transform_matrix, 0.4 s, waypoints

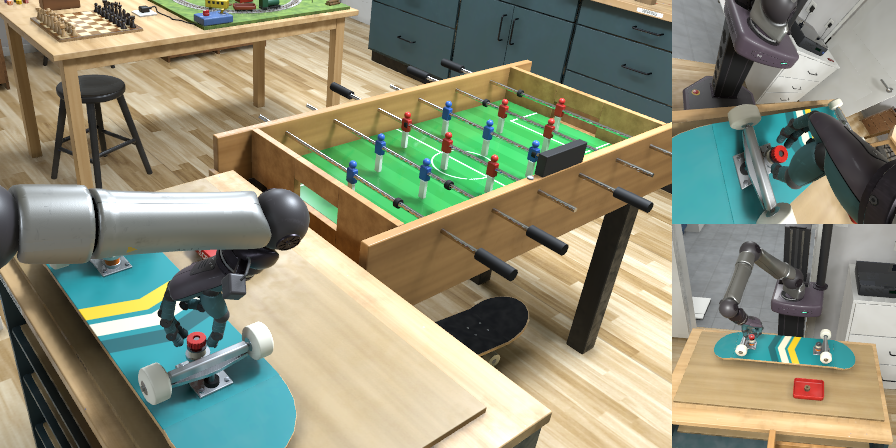R 499 -135 112, 1 1 -100, -71 71 1, 31, tips 15 24 124, 24 70 126, 7 70 126, -10 40 66, -21 40 59. Camera 196 -854 774, 51 69 -52, 82 -57 6
matrix: -0.709 -0.705 0.006 0.499 -0.705 0.709 0.013 -0.135 -0.013 0.005 -1.000 0.112; gripper: 0.031; thumb: 0.015 0.024 0.124; index: 0.024 0.070 0.126; middle: 0.007 0.070 0.126; ring: -0.010 0.040 0.066; little: -0.021 0.040 0.059

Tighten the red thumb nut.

matrix: -0.631 -0.776 -0.003 0.499 -0.776 0.631 0.006 -0.135 -0.003 0.006 -1.000 0.111; index: 0.023 0.071 0.125; middle: 0.007 0.069 0.125
